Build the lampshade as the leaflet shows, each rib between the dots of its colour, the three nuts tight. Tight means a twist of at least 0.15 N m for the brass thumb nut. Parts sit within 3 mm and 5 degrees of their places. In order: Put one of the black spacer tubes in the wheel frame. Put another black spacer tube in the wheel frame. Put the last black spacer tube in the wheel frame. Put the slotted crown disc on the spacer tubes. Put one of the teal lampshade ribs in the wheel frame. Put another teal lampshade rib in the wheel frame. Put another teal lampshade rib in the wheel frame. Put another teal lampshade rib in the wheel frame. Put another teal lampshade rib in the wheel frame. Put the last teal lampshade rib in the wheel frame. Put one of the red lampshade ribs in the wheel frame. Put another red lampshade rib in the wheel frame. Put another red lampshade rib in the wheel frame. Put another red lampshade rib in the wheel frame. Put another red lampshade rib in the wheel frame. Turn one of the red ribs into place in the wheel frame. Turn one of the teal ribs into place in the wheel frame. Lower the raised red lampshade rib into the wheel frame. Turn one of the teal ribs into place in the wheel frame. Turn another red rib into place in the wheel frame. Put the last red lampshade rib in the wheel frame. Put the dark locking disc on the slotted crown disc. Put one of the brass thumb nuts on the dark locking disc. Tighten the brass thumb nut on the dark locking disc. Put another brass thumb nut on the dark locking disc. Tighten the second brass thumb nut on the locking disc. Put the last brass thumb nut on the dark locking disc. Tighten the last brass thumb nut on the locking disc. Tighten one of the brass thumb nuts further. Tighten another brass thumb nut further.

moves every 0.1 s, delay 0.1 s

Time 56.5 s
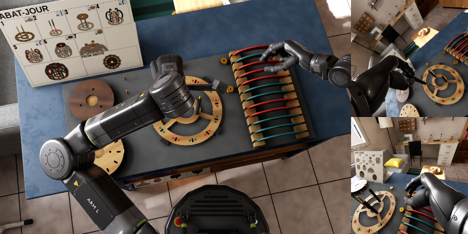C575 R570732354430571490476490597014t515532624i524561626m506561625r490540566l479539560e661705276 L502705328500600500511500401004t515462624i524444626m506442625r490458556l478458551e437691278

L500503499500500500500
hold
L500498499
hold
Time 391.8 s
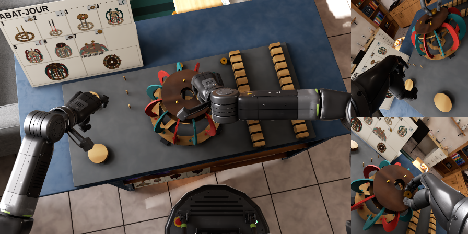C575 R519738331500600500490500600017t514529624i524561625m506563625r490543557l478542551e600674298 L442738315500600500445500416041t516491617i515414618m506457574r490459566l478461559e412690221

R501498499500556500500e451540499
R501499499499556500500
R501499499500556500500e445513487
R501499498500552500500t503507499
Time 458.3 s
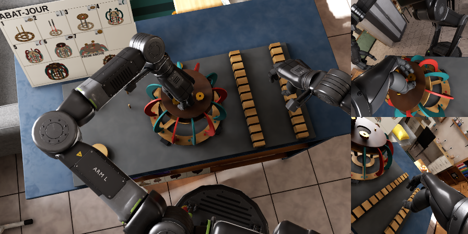C575 R580738339500600500448500585036t515522624i523572625m506572625r490540566l479539560e652687266 L502739328500600500410500543023t515472624i525434625m506434625r490458557l478459552e431683281

L501498498500447499500
L501499498500449499500t500502500i500499500r500500502l500501502
L501499499500453500500i499499500l500501504
L502498499501456500500r500501506
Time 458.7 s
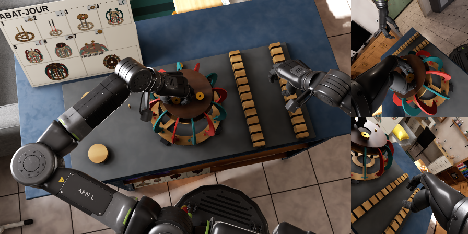C575 R580738339500600500448500585036t515522624i523572625m506572625r490540566l479539560e652687266 L501739328500600499405500469027t516474624i525432625m506432625r490458559l478459553e423689268

L501498499501457500500l500500503
L501499499500457500500r500501504
L501499499500457500500l500500502
L501499499500456500500r500500502l501500501
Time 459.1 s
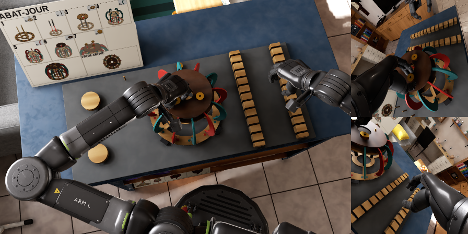C575 R580738339500600500448500585036t515522624i523572625m506572625r490540566l479539560e652687266 L501739328500600500441500419028t515475624i524432625m506432625r490459564l478460557e422690265

L501498500500454500500r500500502l501500501e512488524
L501499500500451500500
L501499500500448501500l500501501e529480547
L501500499500445501500e537476552
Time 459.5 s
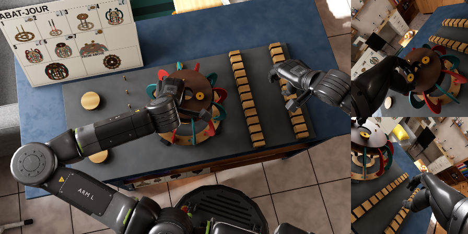C575 R580738339500600500448500585036t515522624i523572625m506572625r490540566l479539560e652687266 L501739328501600500504500400028t515475624i524432625m506432625r490460566l478460558e429684279

L501498500500444501500
L500498499499444501500e545480544
L500499499499444501500e544483537
L500499498499444502500t500496500i500504500m500504500e542477529
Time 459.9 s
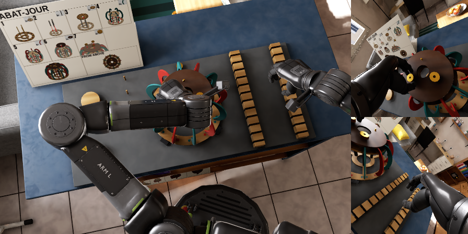C575 R580738339500600500448500585036t515522624i523572625m506572625r490540566l479539560e652687266 L502739328502600501575499433028t515475624i524432625m506432625r490460566l478461559e446676297

L501499498498443501500t500495500e540474522
L501498498499451501500i500504500m500504500e530479514
L501498498499473501500t499496500i500504500m500505500
L500498498499491501500t499496500i500504500m501500500
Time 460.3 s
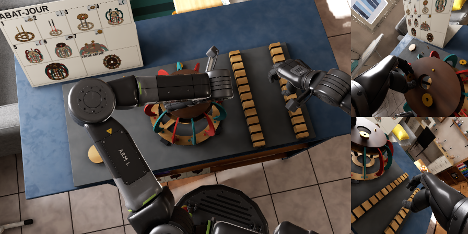C575 R580738339500600500448500585036t515522624i523572625m506572625r490540566l479539560e652687266 L502739328500600501600500500020t515470624i524436625m506435625r490460566l478461559e458668303

Lt500499500i500501500m500501500l501500500
L500498499500500500500t501495498i499502499m500502498r500500498l501500499
L501499499500509500500i499501499m500503499r500500497l501500497
L501499499500529500500i499502499m500503499
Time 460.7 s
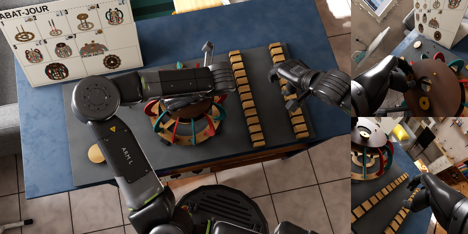C575 R580738339500600500448500585036t515522624i523572625m506572625r490540566l479539560e652687266 L501739328500600500600500502019t515470624i524437625m506436625r490460565l479461559e458668303

L500498499500547500500t501494499i500503500r500500497l500500498e480498486
L500498499501554499500t500494499m500503499r500500497l500499498
L500499499501556499500i500503499e463507472
L501499499500556500500t500492498m500503499r500499498l500499498
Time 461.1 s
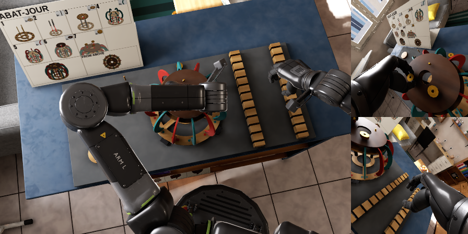C575 R580738339500600500448500585036t515522624i523572625m506572625r490540566l479539560e652687266 L501739328501600500580499440018t516470624i524437626m506437625r490460562l478460555e446669295

L501499499500556500500r500499498l500499498e451529458
L501499499501555500500r500499498
L500498499501553500500r500499498
L501498499501550500500r500499498l501500499
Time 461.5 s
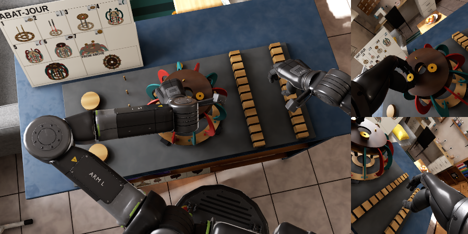C575 R579738339500600500448500585036t515522624i523572625m506572625r490540566l479539560e652687266 L501739328500600499513499401017t516470624i524438625m506437625r490459559l478459553e428682277

L501499499501548500500
L501499499500546500500
L501498499500544499500
L501498500500544499500
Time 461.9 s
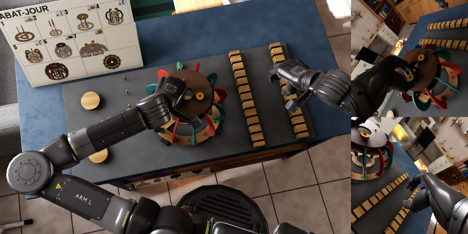C575 R580738339500600500448500585036t515522624i523572625m506572625r490540566l479539560e652687266 L501739327499600499448499415017t516470624i524438625m506437625r490458558l479459552e422690265

L501498500501544500500
L501498499501543500500
L501499499500545500500
L501499500500547500500t498492498
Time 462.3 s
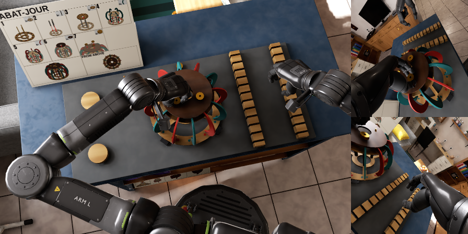C575 R580738339500600500448500585036t515522624i523572625m506572625r490540566l479539560e652687266 L501739328500600500408500462017t517469624i524437625m506437625r490458558l479459552e423688269

L501498499500550500500
L502498499500553500500
L502499499500556500500
L502498499500557500500
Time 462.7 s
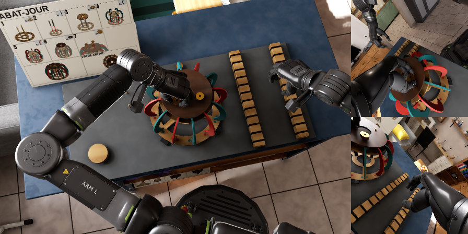C575 R580738339500600500448500585036t515522624i523572625m506572625r490540566l479539560e652687266 L501739328500600500405500532017t516469624i524437625m506437625r490458558l479459552e432682283

L502498498500549500500e531490535
L501498498500528501500
L500498498500510501500t498496499i500502500m500502500
Lt500499500i500501500m500501500
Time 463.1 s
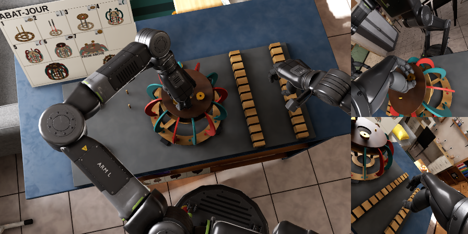C575 R580738339500600500448500585036t515522624i523572625m506572625r490540566l479539560e652687266 L502739328501600500436500577017t516469624i524437625m506437625r490458558l479459552e440680292

L500499498500492501500t500501500i500499500m500499500
L500499498500471501500t500501500i500498500
L500499498500453501500t500502500i500497500m500498500
L500499498500445500500t500503500i500497500m500497500
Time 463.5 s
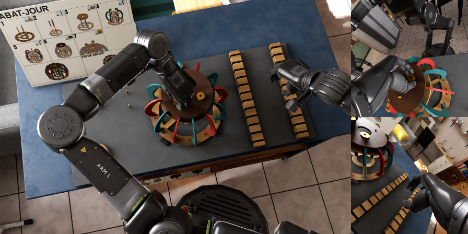C575 R580738339500600500448500585036t515522624i523572625m506572625r490540566l479539560e652687266 L502739328500600500418500558021t516471625i524435625m506435626r490458558l479459552e433682285

L500499498500445500500t500504500m500496500
L501499498500448500500
L501499499500451499500
L501499499501453499500r500500502l500501502
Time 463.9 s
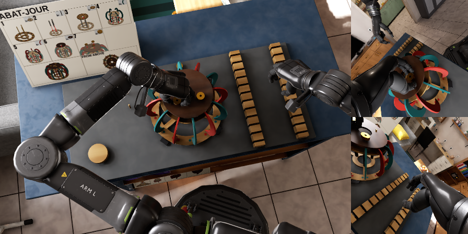C575 R580738339500600500448500585036t515522624i523572625m506572625r490540566l479539560e652687266 L501739328499600499401499485028t516475625i524433625m506431625r490458558l479459552e424688270

L501499499501455500500
L501499498500456500500r500501502
L501499498500456500500
L501499499500456500500
